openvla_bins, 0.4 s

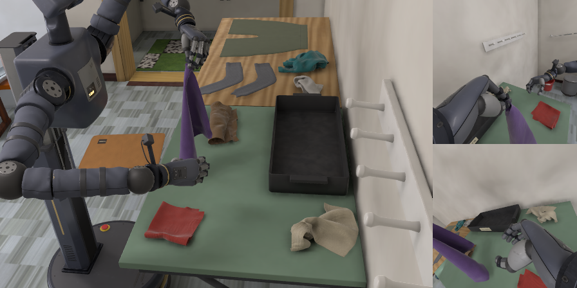R -76 50 1366, 7 -13 99, 100 -2 -8, 41, tips 15 19 124, 21 75 125, 4 75 125, -13 75 121, -27 77 109. L -82 -251 1466, -9 99 5, -68 -10 73, 0, tips 14 -45 124, 23 -52 126, 7 -52 126, -13 -47 122, -27 -49 110. Base. Camera 1019, -6 -83 -55

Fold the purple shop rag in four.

128 128 128 128 128 128 109 128 128 128 128 128 128 128 128 128 128 128 128 128 128 128 128 128 128 128 128 128 0 128 128 128 128 128 128 128 128 128 128 128 128 128 128 128 128 128 128
